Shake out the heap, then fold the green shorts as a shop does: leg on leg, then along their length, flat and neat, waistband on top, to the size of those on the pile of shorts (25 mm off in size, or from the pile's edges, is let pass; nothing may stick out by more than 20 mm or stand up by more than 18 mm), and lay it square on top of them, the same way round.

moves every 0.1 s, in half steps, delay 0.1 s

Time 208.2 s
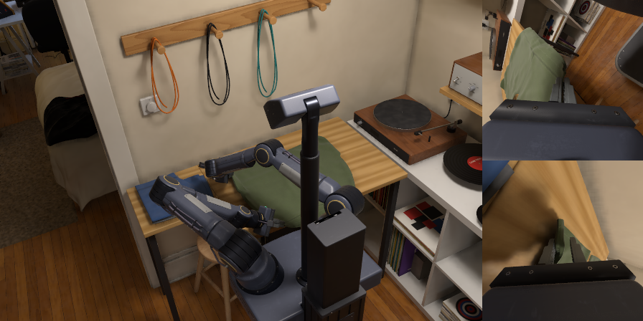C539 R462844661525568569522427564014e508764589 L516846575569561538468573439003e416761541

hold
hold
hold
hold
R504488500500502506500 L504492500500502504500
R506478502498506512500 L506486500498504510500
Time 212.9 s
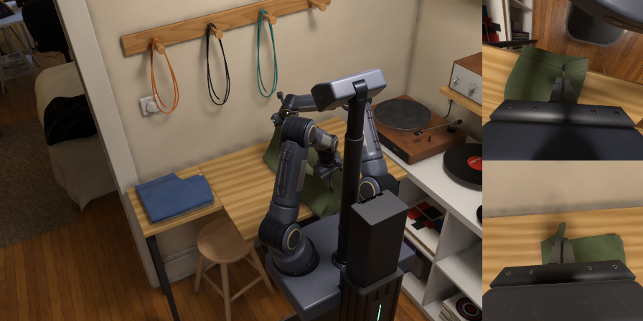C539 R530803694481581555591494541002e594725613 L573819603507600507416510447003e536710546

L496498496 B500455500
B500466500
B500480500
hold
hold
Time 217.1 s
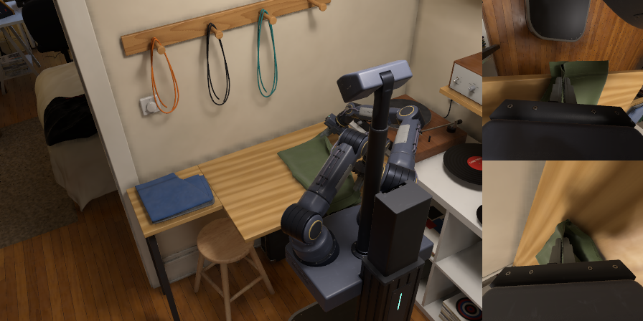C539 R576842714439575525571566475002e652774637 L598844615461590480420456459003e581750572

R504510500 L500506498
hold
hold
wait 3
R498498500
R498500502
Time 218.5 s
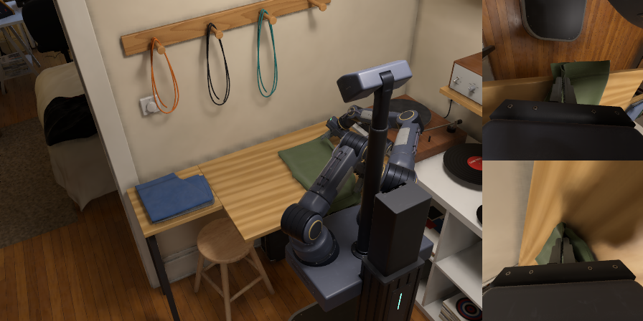C539 R576844715438575524570567473002e652776637 L598844615460589480420455460003e582751572

hold
hold
hold
hold
R500498498 L500498498
R514496500 L506494502
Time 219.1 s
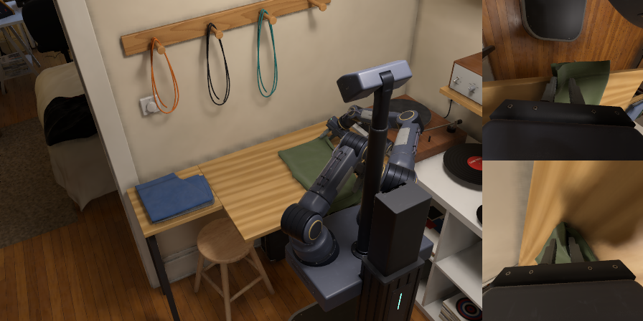C539 R576844715438575524570567473023e652776637 L598845615460589479420455460023e582752573

R528494502 L514486506
R542490504 L516476506502500498500
R546484502500500500505 L512464504504498494505
R546468496e530494484 L502448500510498486500
R538452490500500500508e536496480 L490438494514496478508
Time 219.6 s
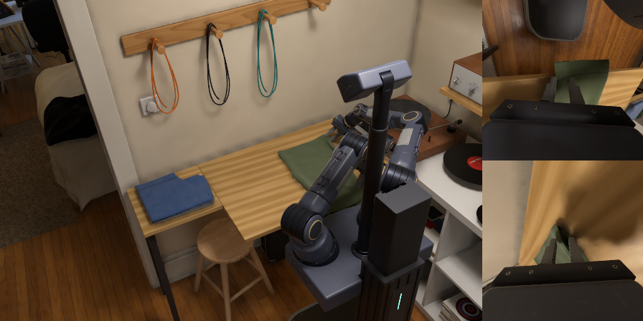C539 R585842716438575524570567473023e658776635 L602839617463591481419458458023e580747571

R530448480 L480438488516496476500
R520452472500498498500 L474446488514496476500e452416466
R512458466500496496500 L464454484512496478500
R510460462498496496505 L456456480512496480505
R508462458498498496500 L448460476512496480500
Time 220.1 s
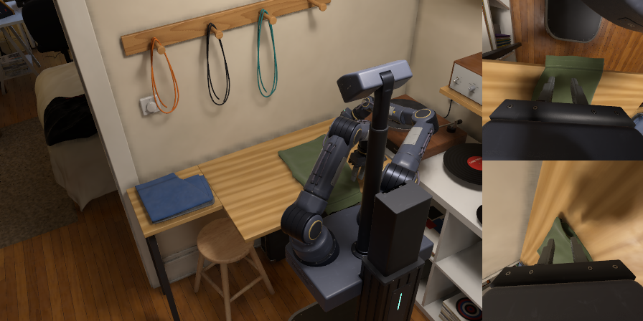C539 R592830710439576523571565474036e666768629 L595824614483598493414482451036e566723561

R506466456498498496500 L444464474514496480500
R506468454498496496500 L440468470514496480500
R506470454498496496504 L440474470512496480505
R508474454498496496500 L442480472512496480500
R508478454 L440486472512494482503e434466458
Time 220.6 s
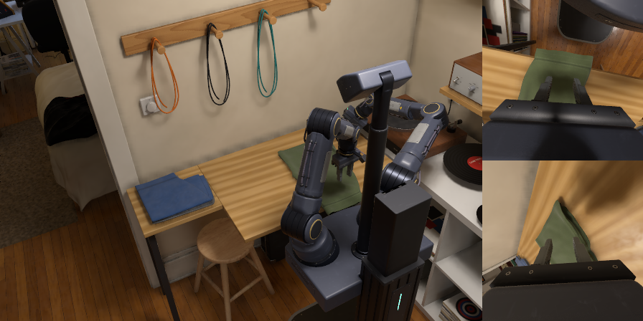C539 R594822698441578520574562475040e671757622 L580816607503600505415505447041e545708550

R508480454500496498500 L442492470514494484500e444472458
R510480454500494498504 L444494470514494486504e442476458
R508480454498494498500 L444494470514496488500
R508482454498496498500 L440494470514496488503
R508482452500496498500 L440494470514494486500
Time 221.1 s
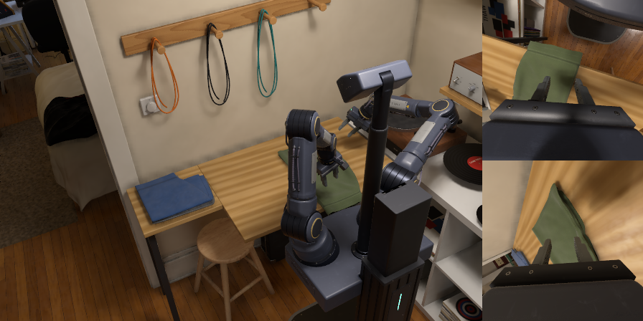C539 R597817687442580517576560477044e675750614 L564814600516597518420523445051e528702538

R508484452500496496503 L440494468514494486504
R508486450498496496500 L440494468514494488500
R508488450498496498500 L440494468514494488503
R508492454500496498500 L444496468514494488500
R508492458500496498500 L448498470512496488500
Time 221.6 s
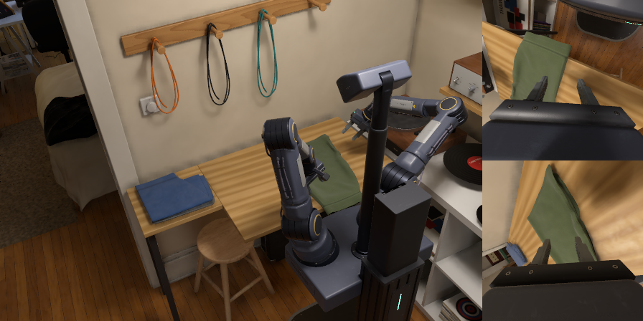C539 R599814674444581515579558479047e679743605 L548813592526591532427540445058e510701524

R506494464498496498500e512496480 L458498476510496492500
R504498474498496500503 L468498482506496494500
R502500486500498500500 L484498490
L494498496502500500500
hold
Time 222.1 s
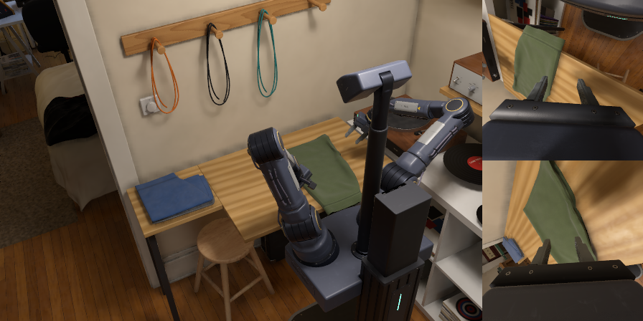C539 R600813668444582513580557481050e681743602 L540813587531587538431548446058e504702517

L500500496500500500500
hold
L498500498
hold
hold
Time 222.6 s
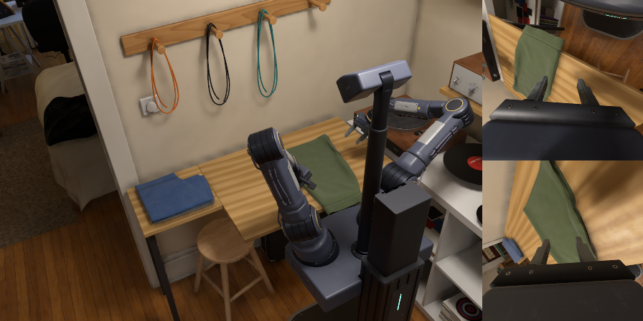C539 R600813668444582513580557481050e681743602 L540813587531587538431548446058e504702517

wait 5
B496500500
B486502500
R500496494 B471504500
B457505500
L500496492 B448506500
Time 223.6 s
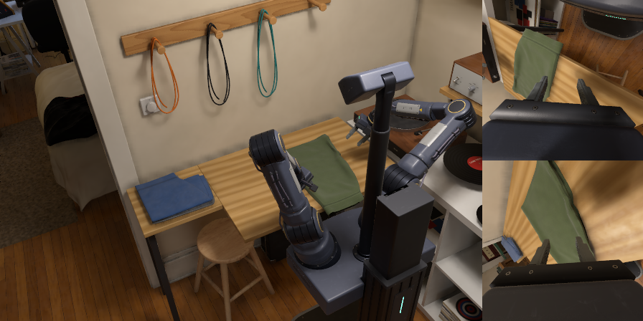C539 R603813660444582513580557481050e684742591 L543813579531587538431548446058e508702506

B442507500
B444507500
B449506500
B459505500
B472503500
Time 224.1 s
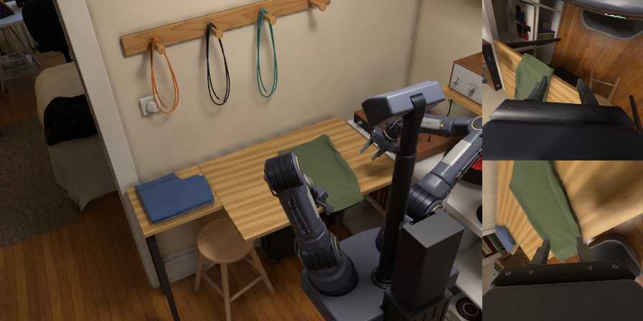C539 R613813633444582513580557481050e694743566 L553813552531587538431548446058e517702480

R498500502 B487501500
hold
hold
hold
hold
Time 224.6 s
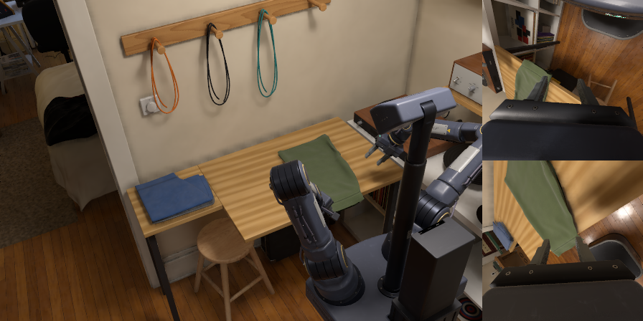C539 R615813629444582513580557481050e695743562 L554813548531587538431548446058e519702477

R504500484502498504500 L500506510504498496503
R508504474504498508506 L500514526510496492505
R514510464506496512500e540534466 L500524538514494490500
R514514458506494516511e552554460 L500528544516492488507
R514520452506494518500e554564454 L500534552518492486500e396566574
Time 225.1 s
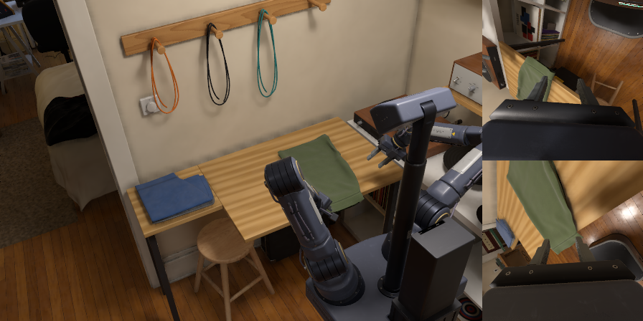C539 R617815623439578514576563485061e703749556 L555817554534582545435556448065e509707489

R512524454508494520505e548566452 L500536556522490484503e392584574
R510530458508492522500 L504538556524490480500e402598576
R506534464508492522504 L508538554524490480500e418604574
R498536474508494520500 L508542548524490482500e438602574
R494540482508494520500 L510544544522490484503e458598572
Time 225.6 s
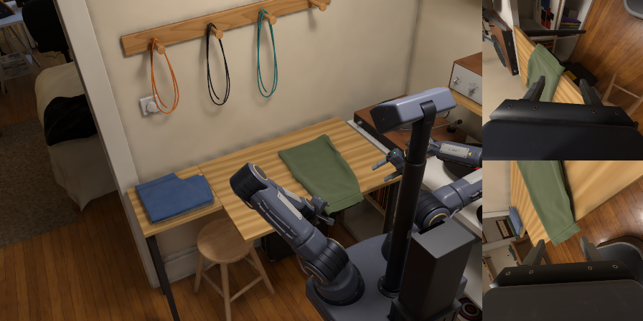C539 R619823613424564515563577494070e713769545 L555827569541566563450574455068e485732509

R492544490508494518500 L512546538518492486500e478588570
R490550494506494516503 L510550536514492488500e486586562
R486558494506494514500 L512552532514494490500e486592554
R484564494506496514500 L512552530514494490503e482598542
R482566496506496514500 L512550528512494490500e486604532
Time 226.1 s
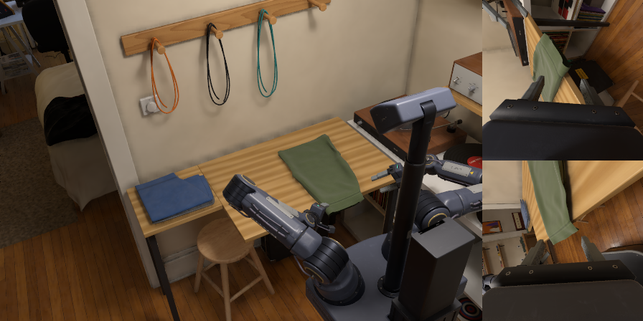C539 R616837611415550514551586502073e715793543 L558840580543550575462585464074e480757524

R482564498506496512500 L510548524512494492500
R484554498504496510500 L510540518510496494500
R488542500502498508500 L508530510508498494500
R494522500502498504500 L506516504
R498506498
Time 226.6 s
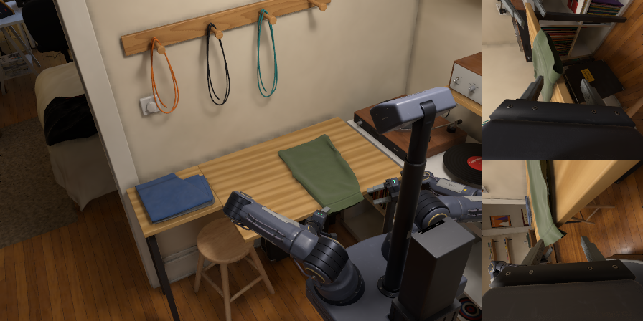C539 R613851611409540513542591507073e711809542 L561851586544541580469591471074e479775528

R500500498
hold
hold
R494498498 L502498502
R484498498 L506498510
R474498498 L512498518
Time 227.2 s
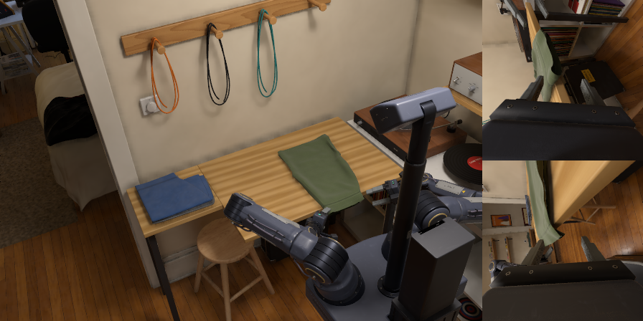C539 R611852611409540513542591507073e711809543 L562851587543541580469591471074e479775529

R468498498 L516498524
R464498500 L518496528e532482532
R460500498 L518496528e538482534
R460500498 L518496528e530492526
R462500498 L518498528
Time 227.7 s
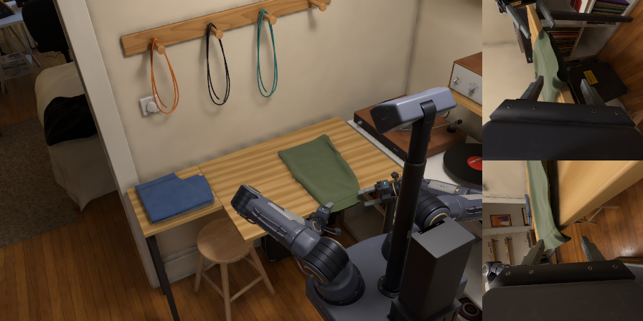C539 R600852611409540513542591507073e708810550 L567851595543541580469591471074e487773536

R470498498 L514498522
R478498498 L512498516
R486498498
L502498502
hold
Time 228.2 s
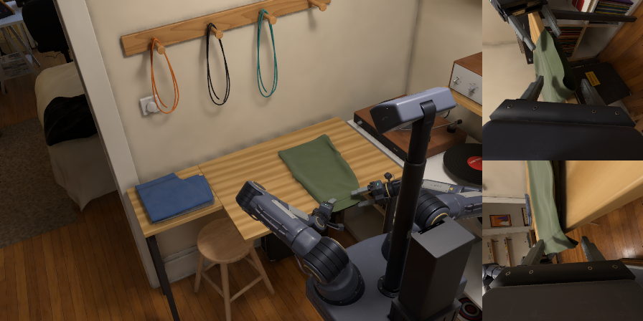C539 R596852611410541513542591507073e707810553 L569851599543541580469591471074e490772539

hold
R500494498500500500460 L498496498500500500460
R500490498500500500460 L498492496500500500460
R502488498500500500460 L498490496500500500460
R502490500 L498492498
R502490500500500500460 L498492498500500500460
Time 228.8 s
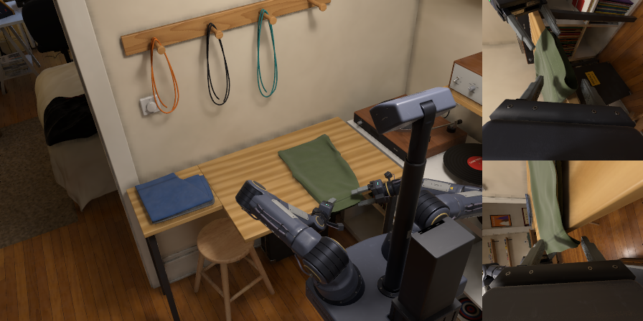C539 R597850611410541513542591507060e707808553 L569850598543541580469590471063e490771538

R500490498500500500460 L498492498500500500460
R500492498502500500462 L498494498500500500460
L500496496500500500465
L500498496
hold
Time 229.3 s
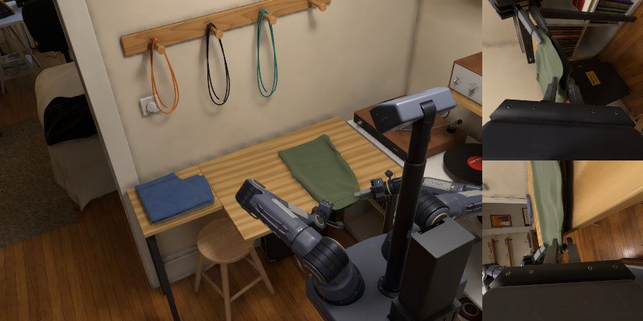C539 R597849611409540513542591508006e708808553 L569849598543541580469590470007e490769538

hold
hold
R500490496494502500500 L500490498498498494500
R502480496488504502500 L500480496496496488500
R502470492482504504500 L500470492494496484500
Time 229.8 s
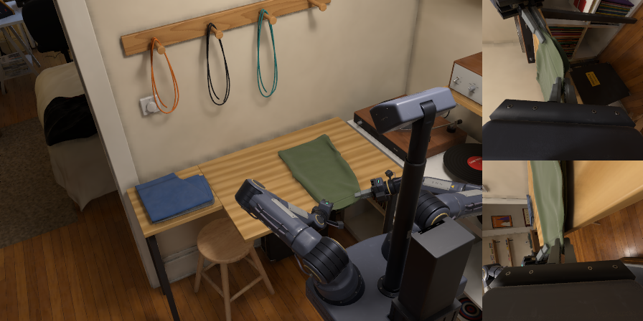C539 R597847611409540513541591503006e708806554 L569847598544541580473591468005e489769537

R504462490476504504500 L502462490490496480500e478490476
R506454486474506504500 L504456486488494476500
R506450482472506506500 L506452484488494472500
R508448482470506506500 L508450482488494472500
R508448480470506506500e510472488 L508448480488494474500
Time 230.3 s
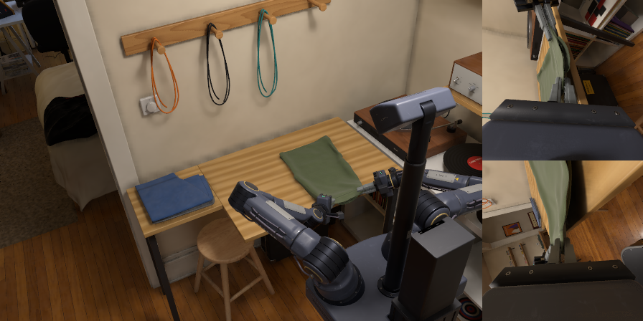C539 R599836608408539508537591479006e710796553 L571836595549539578495591458005e483765531

R510446476472504506500e510482482 L510446476488496476500
R510446474476502504500e510494478 L510448474488498478500
R514444470478502504500e510490474 L512444470490498480500
R516442466480500504500e512490470 L514442466490498480500
R518442462480500504500e512498464 L518442460490500482500
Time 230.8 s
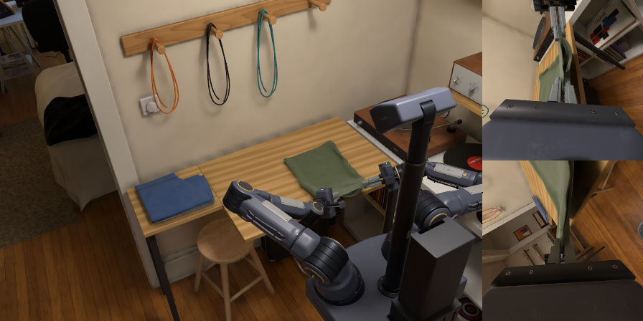C539 R602821601407536501532585458006e714792547 L574821588554537576514585449005e480757523

R520442458480500502500e510504462 L520442458490500482500
R520444456480500502500e510508460 L520444456490500482500
R520448456480498502500e508512464 L520448456490500482500
R520450454478498502500e504506470 L520450454488502482500
R522452454478496500500e504508472 L522452454486504482500
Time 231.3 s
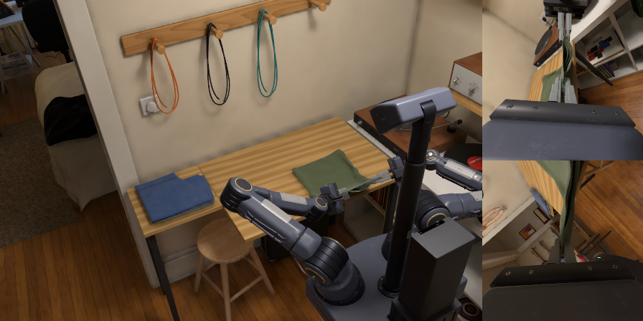C539 R608806589406535493532574441006e716793537 L580806576561535571528574439005e479748516

R522456454478496498500e504512472 L522456454486504484500
R520462458480496498500e502512478 L520462458488502486500
R516470464484498500500e500518480 L516470464490502488500
R512478472488498500500e498526486 L512478472494502490500
R506488484e498520494 L506488482496502494500
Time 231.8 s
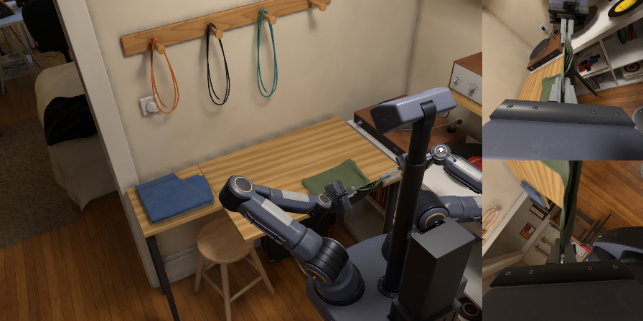C539 R613798580407534486534565432006e717797530 L585798567566534566534565432005e479741510

hold
R500498498
hold
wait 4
R506488486494500500500e498514494 L504488486498500494500
R510478478486498500500e498522494 L508478478494502488500
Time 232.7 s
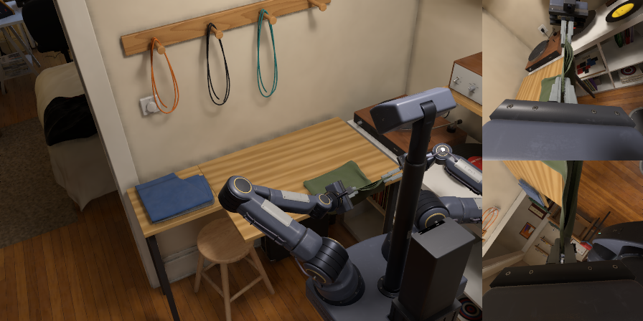C539 R613798579407534486534564432006e716799530 L585798567567534566535564431005e479741509

R504470488480500500500e496516512 L502470486488500484500
R494466508476502498500e494502538 L494466506484498482500
R480464534472502498500e492480566 L478464532480498480500
R470464554470502496500e486480586 L466464554480496478500
R466472560470504494500e480486586 L462470560478496478500
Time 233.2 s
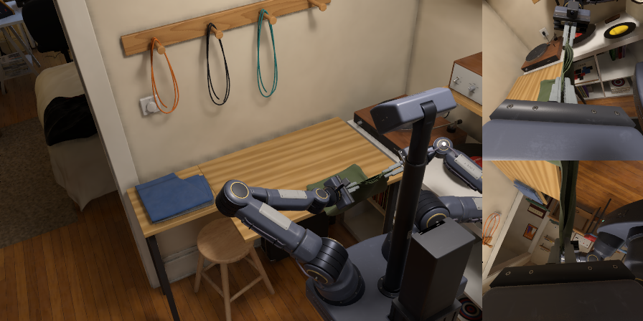C539 R610789584408532478535545418006e714798543 L582789571572532562546546424005e476741501

R466478558470506494500e476484578 L464478558476494478500
R468484556470508492500e474492570 L464484556476494478500
R472488552470508492500e470490566 L466488552476494480500
R470492552470508492500e472482558 L466492552474494480500
R472494550470508490500e470484556 L468492550474494482500
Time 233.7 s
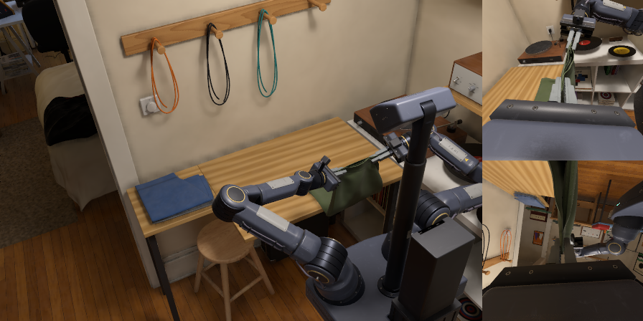C539 R601785599409532475532518407006e706794562 L574785586575532558555518419005e475742502

R474496550472508490500e466496554 L468494548474492482500
R472498550472508488500e466492552 L468498550474492482500
R472502550472508488500e468472548 L468504550474492484500
R474510550472510486500e470470542 L466510548472490486500
R474516548474510486500e466486540 L468514548472490488500
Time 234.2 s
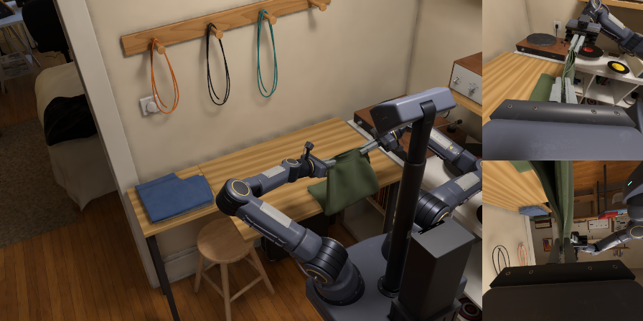C539 R594786613411535472526490404006e698790575 L566786600576535555561490422005e479739507

R474520548474510486500e460502542 L468518548474490488500
R474526550472510486500e460502540 L468526548472490486500
R476528546474510486500e462496536 L468530546472490486500
R476528546474510486500e462490534 L470530544472490486500
R476532544474512484500e460490534 L470532544472488488500
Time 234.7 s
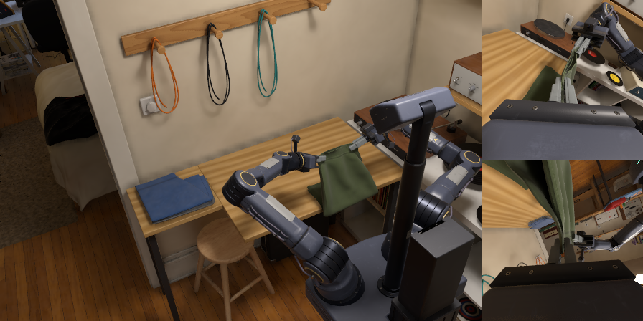C539 R587792624413538470517466407006e687789586 L560792612576539552564466431005e484740516

R478534544474512484500 L470536542472488488500
R478538542474512484500 L470538542472488488500
R478546542476512484500 L470546540474488488500
R478554542476514484500 L470554542472486490500
R480560542476514484500 L472560540472486490500
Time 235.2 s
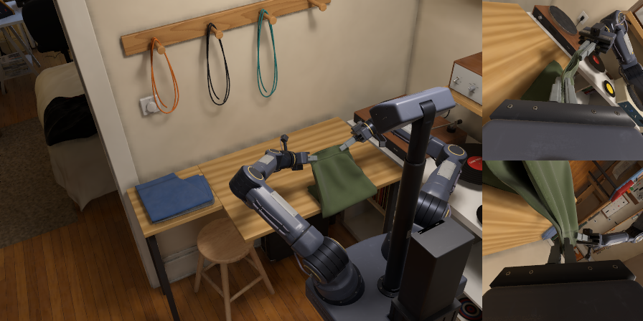C539 R579804637416543469501442419006e676788593 L552804625576543549565442451005e489746527

R482564540476514484500 L474564538472486490500
R482566536476514484500 L472566534472486490500
R484564534476514484500 L474564532472486490500
R488560530476514482500 L476560526472486490500
R490556526476516482500 L480556524472484490500
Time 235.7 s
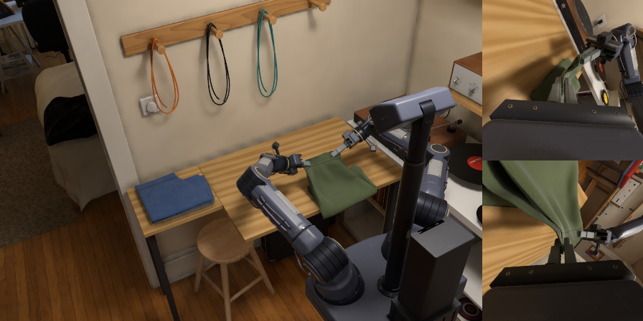C539 R574819646418547467485427433006e663791599 L548819633575548546563427473005e494757538

R492550522476516484500 L480550520474484492500
R494548520478516484500 L482548516474484492500
R494546518478516484500 L482546514474484492500
R496540516480514486500 L484542512478486492500
R500532512484512488500 L486532506482488494500
